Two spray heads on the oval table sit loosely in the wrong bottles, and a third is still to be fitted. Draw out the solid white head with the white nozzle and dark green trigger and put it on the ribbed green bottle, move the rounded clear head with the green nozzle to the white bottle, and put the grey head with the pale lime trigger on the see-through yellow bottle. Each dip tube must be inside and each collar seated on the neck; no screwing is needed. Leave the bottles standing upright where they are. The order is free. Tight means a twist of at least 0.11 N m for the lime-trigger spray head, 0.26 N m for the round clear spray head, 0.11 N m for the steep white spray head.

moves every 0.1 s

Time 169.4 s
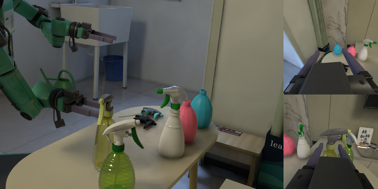C518 R476585469592505460460500408052e401529449 L471550588598517491491500400079e371537652

R468496515501501501500
R464495518503504505507
R482491516507508512500
R504486513511512519513
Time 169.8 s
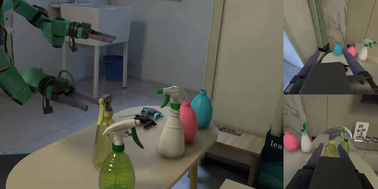C518 R466582477586521453452502412052e399529448 L471550588598517491491500400079e371537652

R515484513514515523500
R516484513515515524520
R515482512517515524500
R514481509519515523506
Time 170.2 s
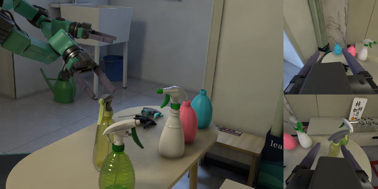C518 R473575482560560447433501426076e404524449 L471550588598517491491500400079e371537652

R510480502520515522500
R506479494522516521503
R502479487523516519500
R500479483524515517500
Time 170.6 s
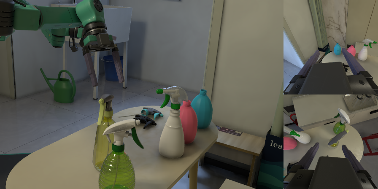C518 R476566478526589462417501444080e407518450 L471550588598517491491500400079e371537652

R499479481526515515500
R499479482526516514500
R499482484523520511500e501490499
R499488488519525508500
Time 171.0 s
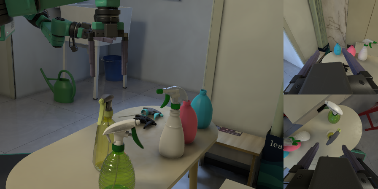C518 R477557471503600494404501471080e406513448 L471550588598517491491500400079e371537653

R499495493511531504500
R499501498503535501500
R499503501499533500500
R499501501499529500500
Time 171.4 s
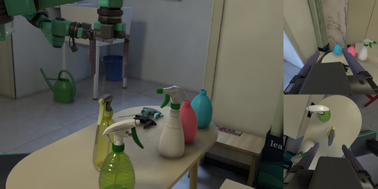C518 R477558470500600500401500514080e406512449 L471550588598517491491500400079e371537652

R499500500500524500500
R498500500500518500500
R498499500500512500500
R499499501500508499500
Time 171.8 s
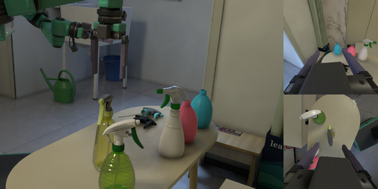C518 R476558470500600500409499542080e406513449 L471550588598517491491500400079e371537652

hold
R499499500
hold
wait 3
R499498501
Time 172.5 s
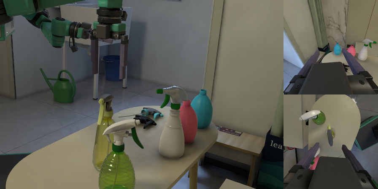C518 R476558470500600500411500545080e406513448 L471550588598517491491500400079e371537652

hold
R499499501
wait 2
R499499501
R499503501
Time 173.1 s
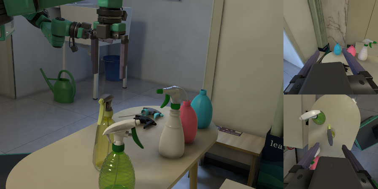C518 R476558470500600500411500545080e406513448 L471550588598517491491500400079e371537652

R499511500
R499522500
R499532500500501500500
R499537499
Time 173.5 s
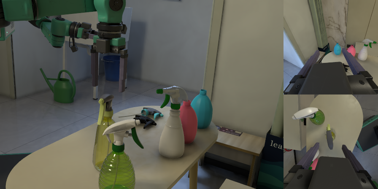C518 R476570470500600500411500546080e405514448 L471550588598517491491500400079e371537652

R499537499
R499533500
R499525500
R499519500
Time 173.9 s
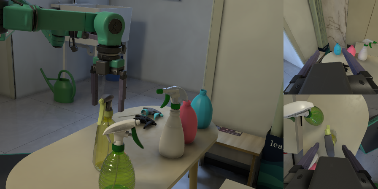C518 R476583469500600500411500546080e405517448 L471550588598517491491500400079e371537652

R499514501
R500508501
hold
R499499500
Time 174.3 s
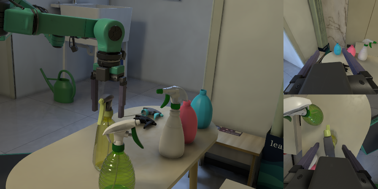C518 R477587470500600500411500546080e405518448 L471550588598517491491500400079e371537652

R499499500499500500460
R499499500500500500460
R499499500500500500460
R499498500500500500460
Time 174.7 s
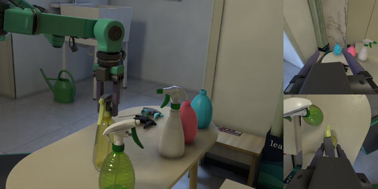C518 R476587469500600500411500546040e405518448 L471550588598517491491500400079e371537652

R499499501500500500460
hold
hold
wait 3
R499499500500477500500
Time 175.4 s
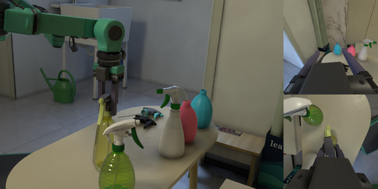C518 R476587469500600500411500546031e405518448 L471550588598517491491500400079e371537652

R499500500500454500500
R499500500500446500500
R499500500500446500500e501497500
R499500500500446500500
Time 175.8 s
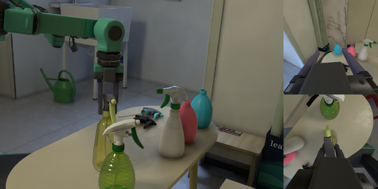C518 R476587469500600500404500472031e405517448 L471550588598517491491500400079e371537652

R499500500500446500500
R499500501500445500500
R499500501500445500500
R500500500500446500500
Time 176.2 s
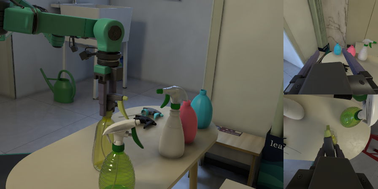C518 R476587470500600500456500410031e405517448 L471550588598517491491500400079e371537652

R500500500500446500500
R499500500500446500500
R499500500500446500500
R499500500500445500500
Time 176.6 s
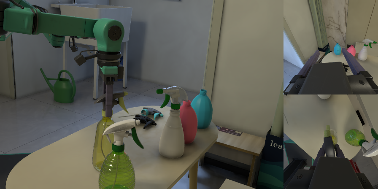C518 R476587469500600500536500407031e405518448 L471550588598517491491500400079e371537652

R499500500500445501500
R499500500500446501500e502498501
R499501501500446500500
R499501501500445500500
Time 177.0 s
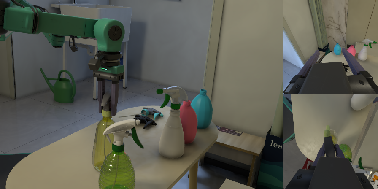C518 R477587469500600500593500463031e405517448 L471550588598517491491500400079e371537652

R499501500500445501500
R499501500500446501500
R499501500500446501500
R498501500500446500500
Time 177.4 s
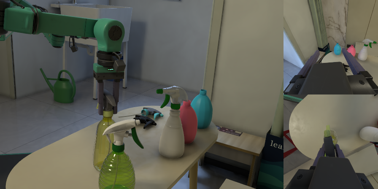C518 R477587469500600500590500544031e405517448 L471550588598517491491500400079e371537652

R498501500500446500500
R499501500500445501500
R500501500499445501500
R499501500500446500500e501496500
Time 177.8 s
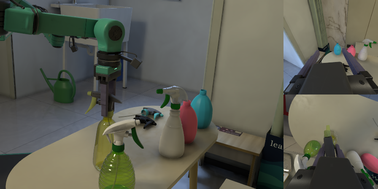C518 R477587469500600500528500596031e406518449 L471550588598517491491500400079e371537652

R498501500500450500500
R498503499499469500500
R499505500499492500500
R499506499500520500500
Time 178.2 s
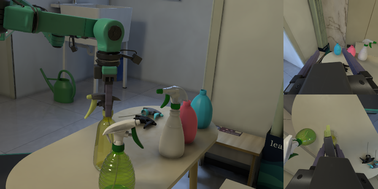C518 R477587470500600500482500598031e406517448 L471550588598517491491500400079e371537652

R499506499500542500500
R499506499499552501500
R499506499499554501500
R498506499499554500500
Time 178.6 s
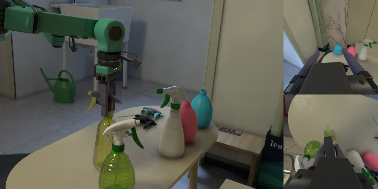C518 R477587470500600500550500587031e406517449 L471550588598517491491500400079e371537652

R498506499499554500500
R498506498500554501500
R498506498500554501500
R498506499499554501500
